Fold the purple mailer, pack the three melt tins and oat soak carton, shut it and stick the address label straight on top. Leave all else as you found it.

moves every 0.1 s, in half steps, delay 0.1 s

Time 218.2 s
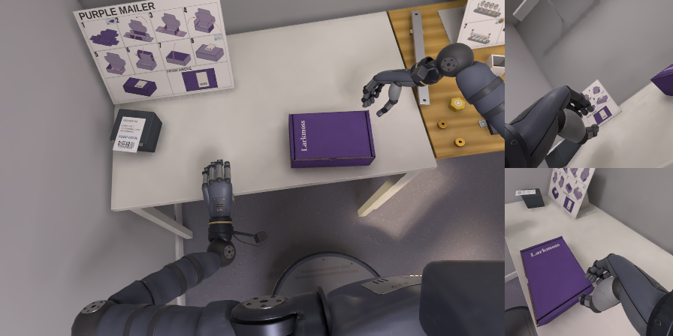C570 R568707366474587459435516575030t515524624i521569625m504570625r488570622l472573609e644673305 L461714325491552585499585447027t515474624i521433626m504432625r488432621l473430609e418660232

R511494494512470492500 L403502507507482504500
R510496492512470492500 L403504507505482503500
R510496492510470492500 L405504507505482503500
R510496492510468492500 L405502507507484505500
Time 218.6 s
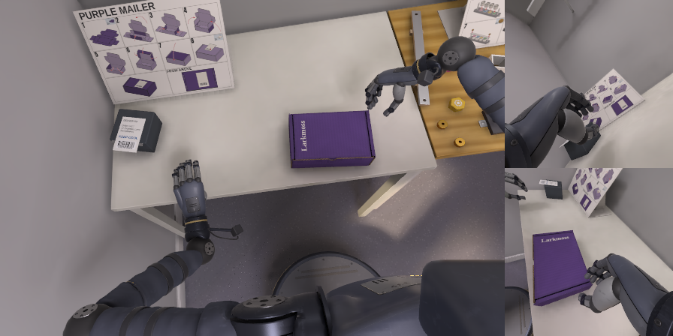C570 R571706365488592462421515560030t515524624i521569625m504570625r488570622l472573609e643671307 L440715327479548585504588452027t515474624i521433626m504432625r488432621l473430609e416657230

R508500491512466492500 L405502507507484505500
R506502491511466494500 L405502507507482504500
R506502491509468494500 L405504507507482504500
R506502491509468494500 L405504507507482504500e502506511
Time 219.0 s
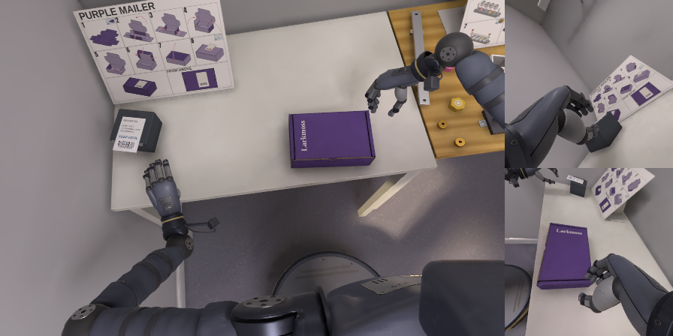C570 R573706363503595469409515538030t515524624i521569625m504570625r488570622l472573609e642669309 L416716328466542584507591458027t515474624i521433626m504432625r488432621l473430609e416657230

R504502491509468496500 L406502510507484504500
R504502491509470496500 L414504513505486503500
R504504493509470496500 L426510522504488501500
R504504491509470496500 L438510533504492501500
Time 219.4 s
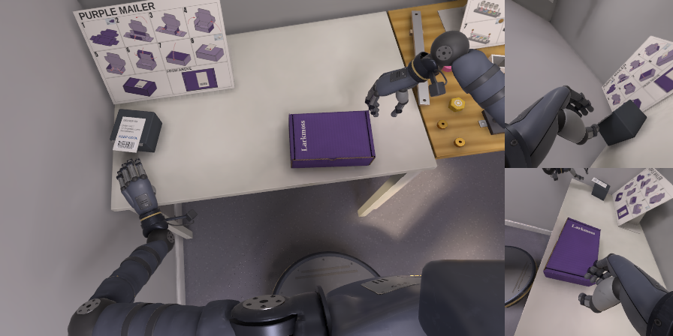C570 R574707362513597478403517517030t515524624i521569625m504570625r488570622l472573609e641668310 L397717332457537582509593463027t515474624i521433626m504432625r488432621l473430609e418660234

R504504491509470496500 L453514542504496503500
R505502493509474496500 L465514540
R503500496505484497500 L483508523
R502500498
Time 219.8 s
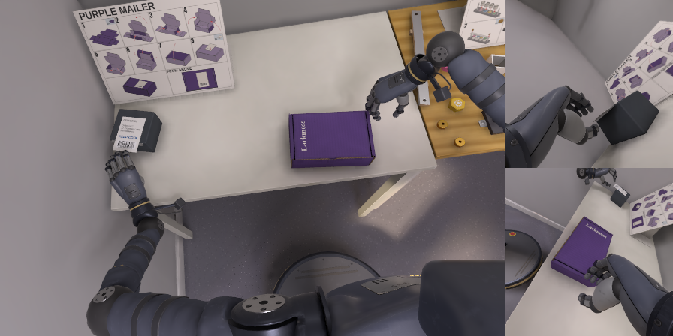C570 R575707361519597486402519500030t515524624i521569625m504570625r488570622l472573609e640667311 L389719339455535582508593465027t515474624i521433626m504432625r488432621l473430609e421667239

R500500498
hold
L500500500
hold
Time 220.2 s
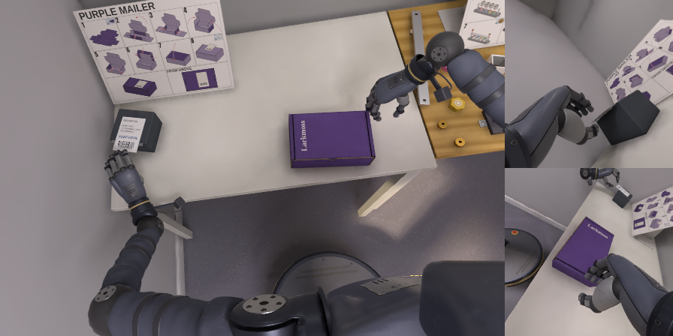C570 R575707360519597486402519500030t515524624i521569625m504570625r488570622l472573609e640667311 L389719339455535582508593465027t515474624i521433626m504432625r488432621l473430609e421667239

R500502500
hold
hold
L494498521i500502500m500501501r500501500l500501500
